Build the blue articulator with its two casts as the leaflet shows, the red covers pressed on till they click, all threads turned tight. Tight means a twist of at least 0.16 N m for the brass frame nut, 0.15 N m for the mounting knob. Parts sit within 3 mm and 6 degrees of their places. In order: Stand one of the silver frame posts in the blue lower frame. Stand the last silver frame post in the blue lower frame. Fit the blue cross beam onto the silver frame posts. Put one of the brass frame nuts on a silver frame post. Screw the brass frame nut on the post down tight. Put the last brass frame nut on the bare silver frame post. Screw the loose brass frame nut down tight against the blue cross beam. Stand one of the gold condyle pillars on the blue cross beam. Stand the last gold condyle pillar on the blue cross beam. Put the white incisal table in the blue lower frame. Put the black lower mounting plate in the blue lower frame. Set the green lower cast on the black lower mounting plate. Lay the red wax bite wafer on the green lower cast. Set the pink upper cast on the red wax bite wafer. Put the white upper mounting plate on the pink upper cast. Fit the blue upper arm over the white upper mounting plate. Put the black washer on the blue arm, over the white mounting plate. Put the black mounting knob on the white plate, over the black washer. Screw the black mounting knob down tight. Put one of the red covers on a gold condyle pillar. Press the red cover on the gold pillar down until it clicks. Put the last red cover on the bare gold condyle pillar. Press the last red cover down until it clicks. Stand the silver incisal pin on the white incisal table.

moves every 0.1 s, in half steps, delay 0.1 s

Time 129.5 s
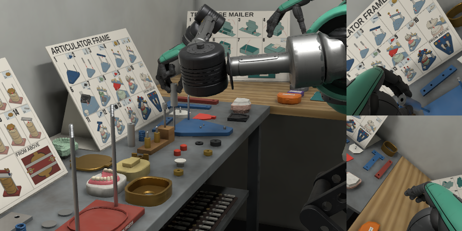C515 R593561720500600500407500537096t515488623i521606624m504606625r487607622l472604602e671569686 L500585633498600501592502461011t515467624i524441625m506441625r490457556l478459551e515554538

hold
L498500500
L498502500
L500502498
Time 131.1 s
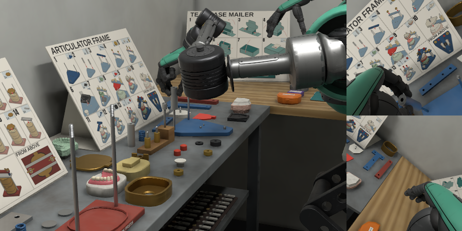C515 R593561720500600500407500537096t515488623i521606624m504606625r487607622l472604602e671569686 L500588633497600502592503461011t515467624i524441625m506441625r490457556l478459551e515556538

hold
Lt502488497
L500500500
L500514500
L500530500m500504498
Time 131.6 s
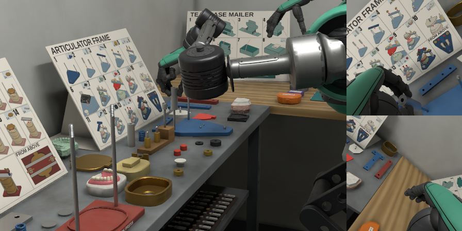C515 R593561720500600500407500537096t515488623i521606624m504606625r487607622l472604602e671569686 L500588633497600502592503461011t515467624i524441625m506441625r490457556l478459551e515556538

L500540498t500489497i498508497
L500542498m500503499
L500542500t500490497i498507497
L500542500
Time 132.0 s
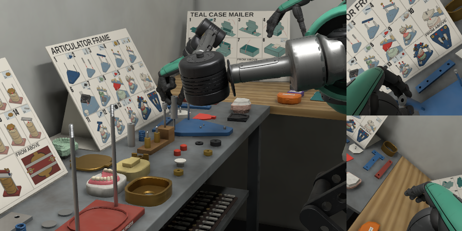C515 R593561720500600500407500537096t515488623i521606624m504606625r487607622l472604602e671569686 L500596633497600502592503460011t515467624i524441625m506441625r490457556l478459551e516560537

L500532500
L500520498
L502510498e500498500
L502506500t500489496i499508497m500504498
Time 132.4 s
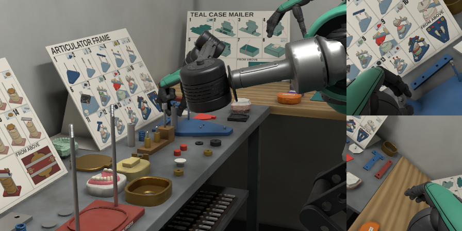C515 R593561720500600500407500537096t515488623i521606624m504606625r487607622l472604602e671569686 L500602633497600502592503461012t515467624i523441625m506441625r490457556l478459551e516562536

Lt500488496i499509497m500505498
hold
Lt501486496i498510497m500506498
hold
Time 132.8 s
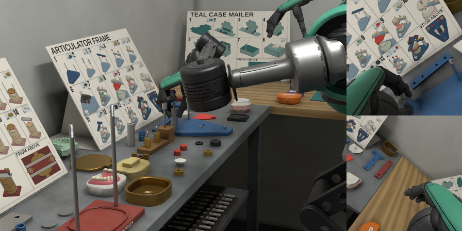C515 R593561720500600500407500537096t515488623i521606624m504606625r487607622l472604602e671569686 L500603633497600502592503461011t515467624i524441625m506441625r490457556l478459551e516562536

hold
L502500498
L504500498t501488497i498509497m500505498
L508500497t500489497i498508497
L510500495t500491497m500505498
L515500493t500493498i498508497m500505498
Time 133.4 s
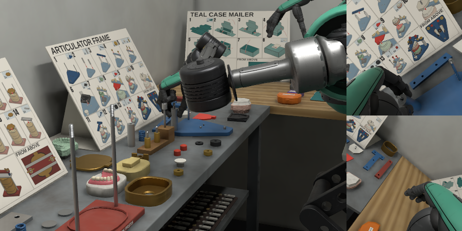C515 R593561720500600500407500537096t515488623i521606624m504606625r487607622l472604602e671569686 L501603633497600502592503461011t515465624i524440626m506439626r490457556l478459551e516562536

L519500492t500495498
L517500493i498510496m500507497
Lt500494498
L504500502t501491497i498511496m500508496
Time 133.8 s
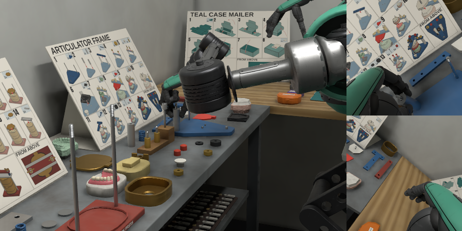C515 R593561720500600500407500537096t515488623i521606624m504606625r487607622l472604602e671569686 L502603632497600502592504461012t515466624i524440625m506439626r490457556l478459551e516562535

L500500504t501488496i498511496m500509496
L498500504m500508497
Lt502486496
hold
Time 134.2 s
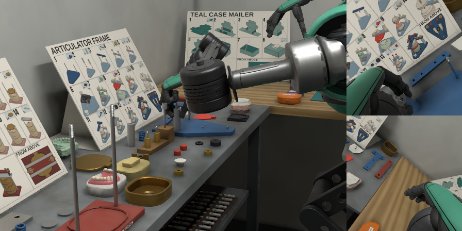C515 R593561720500600500407500537096t515488623i521606624m504606625r487607622l472604602e671569686 L502603632497600502592503461011t514467624i524442625m507441625r490457556l478459551e516562536

hold
Lt501492498i499505499m500504499
Lt500499500i500501500m500501500
Lt500501500i500499500m500499500
L502500502t500501500i500498500m500498500
Lt500502500i500498500m500498500
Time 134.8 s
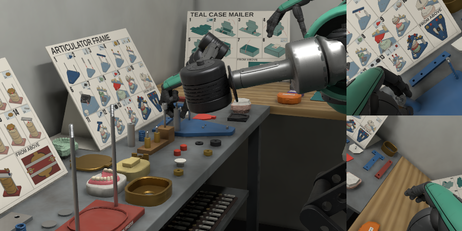C515 R593561720500600500407500537096t515488623i521606624m504606625r487607622l472604602e671569686 L502603632497600502592503461015t514469624i524440625m507439625r490457556l478459551e516562536

Lt500502500i500497500m500497500
Lt501508500i500491500m500491500r500501502l500501502
Lt501513500i500486500m500484499r500502506l500502505
Lt501516500i500483500m500484500r500501504l500501504
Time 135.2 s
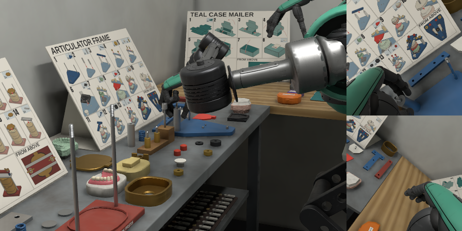C515 R593561720500600500407500537096t515488623i521606624m504606625r487607622l472604602e671569686 L502603632497600502592503460025t514474624i524434625m507433625r490458557l478459552e516562536

Lt501511500r500503504
Lr500502504l501500502
hold
Ll500500502
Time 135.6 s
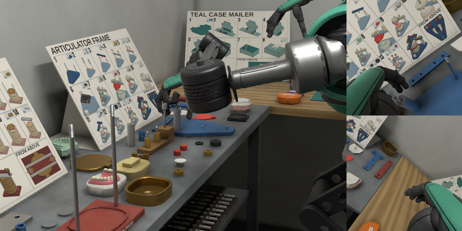C515 R593561720500600500407500537096t515488623i521606624m504606625r487607622l472604602e671569686 L502603632497600502592503461053t515487624i524420625m507419625r490461564l479460557e516562536

Lr500499502l500500502
hold
Ll500500502
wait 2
L500490500l501501501
L500468500
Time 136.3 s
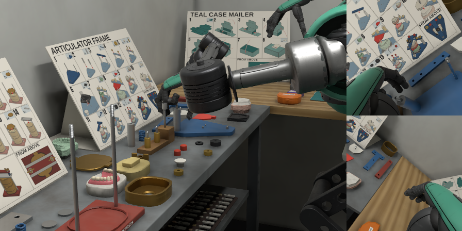C515 R593561720500600500407500537096t515488623i521606624m504606625r487607622l472604602e671569686 L502602632497600502592503461053t515487624i524420625m507419625r490460566l478460559e516562536

L495446494
L479432484
L460432469498498498500e492464477
L441440457498496498500e493464465
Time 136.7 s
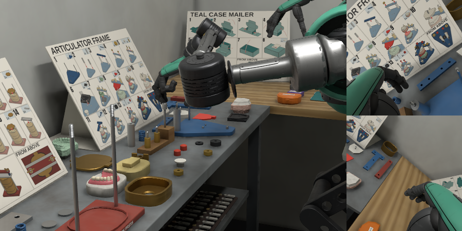C515 R593561720500600500407500537096t515488623i521606624m504606625r487607622l472604602e671569686 L498590629498600502592503461053t515487624i524420625m507419625r490460566l479461560e515557534

L430458448498496498500
L426480446498496498500
L424502445498496498500
L426526446498496498500
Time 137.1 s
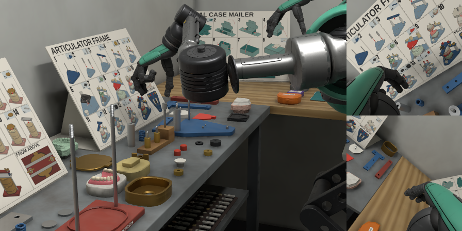C515 R593561720500600500407500537096t515488623i521606624m504606625r487607622l472604602e671569686 L483585618499600500593501464053t515487624i524420625m507419625r490460566l479461560e514554525

L434536450500496500500
L445534459500496500500
L462522471
L483512487
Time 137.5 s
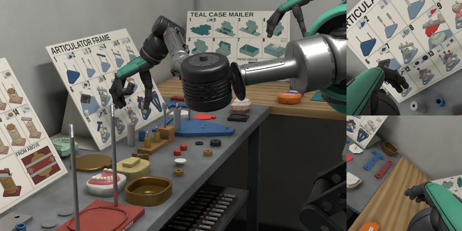C515 R593561720500600500407500537096t515488623i521606624m504606625r487607622l472604602e671569686 L472591609500600500594500466053t515487624i524420625m507419625r490460566l479461560e516557518

hold
hold
hold
hold
hold
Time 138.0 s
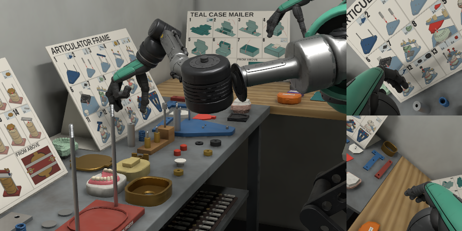C515 R593561720500600500407500537096t515488623i521606624m504606625r487607622l472604602e671569686 L471592609500600500594500466053t515487624i524420625m507419625r490460566l479461560e516557518

hold
L500518500t500495500i500505500m500505500e500500498
L500536500t500489500i500511500m500511500
L500542500500500498500t500488500i500512500m500512500
L500538500t500489500i500512500m500512500
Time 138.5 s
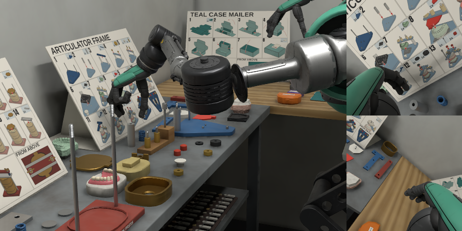C515 R593561720500600500407500537096t515488623i521606624m504606625r487607622l472604602e671569686 L471598609501600500594499466035t515479624i524429625m507429625r490460566l479461560e516559517

L500536500500500500500t500490500i500511500m500512500
L500534498t500490500i500505500m500505500
L502528500t500496500i499505500m500506500
L500520500t500496500i500503500
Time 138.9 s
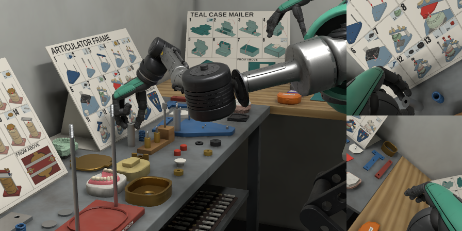C515 R593561720500600500407500537096t515488623i521606624m504606625r487607622l472604602e671569686 L471605609501600500594499466016t515468625i524438625m507438626r490460566l479461560e517562517

L500510500t500497499i499502500m500503499
L500506498t501490497i499503499m499504498r500500498l500500498
Lt501484494i499506497m499506496r500500497
Lt501486495i499506498l501500497
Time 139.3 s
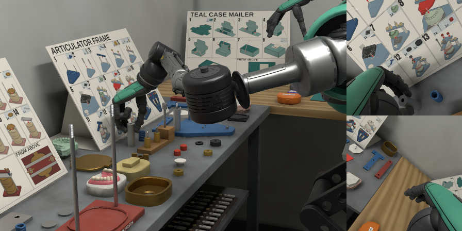C515 R593561720500600500407500537096t515488623i521606624m504606625r487607622l472604602e671569686 L471606609501600500594499466012t516467624i523440625m506439625r490460564l479461558e517562517

L500502500t501486495i499506498m500507497r500500497l501499497
Lt500492498i499504499m500505499r500500497
Lt500491497r500500497l500500498
Lt500489497i499506498m500506498r500500497l500500498
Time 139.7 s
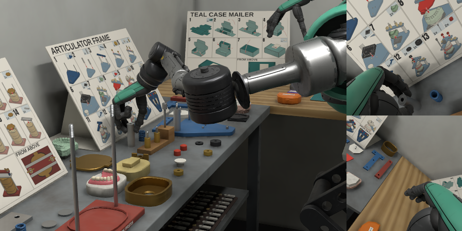C515 R593561720500600500407500537096t515488623i521606624m504606625r487607622l472604602e671569686 L471606609501600500594499466012t516467624i523440625m506440625r490460561l479460555e517562517

Lt500486496m500507497l500500498
Lt501486495i499507498r500499497l500499498
Li499506498l500499498
L500498500l500499498
L500494500
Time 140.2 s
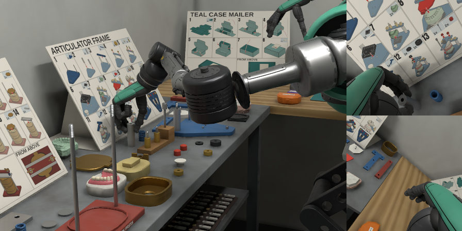C515 R593561720500600500407500537096t515488623i521606624m504606625r487607622l472604602e671569686 L471606609501600500594499466011t516466624i524441625m506440625r491459557l479459552e517562517

L500486500t500489496i499505498m500506497r499499499l500499499
L500476500t500491498i499504499m500505498
L502462500r499499499
L504450504r500498499
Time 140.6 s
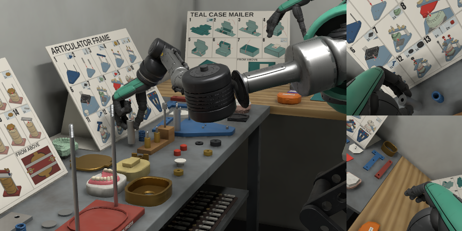C515 R593561720500600500407500537096t515488623i521606624m504606625r487607622l472604602e671569686 L472602609501600500594499466012t515467624i524440625m506439625r490458556l478458551e516561517

L513438517e491468515
L527436532e490468529
L544448552
L557464567
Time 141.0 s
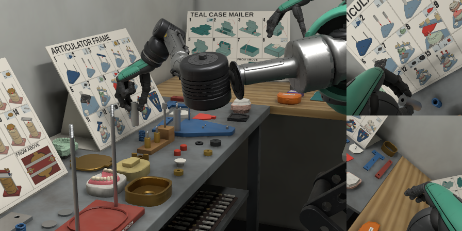C515 R593561720500600500407500537096t515488623i521606624m504606625r487607622l472604602e671570686 L477590615501600500594499466012t515467624i524440625m506439625r490457556l478458551e515556523

L562474575
L564476578
L566478578e506484577
L566478576e511482579
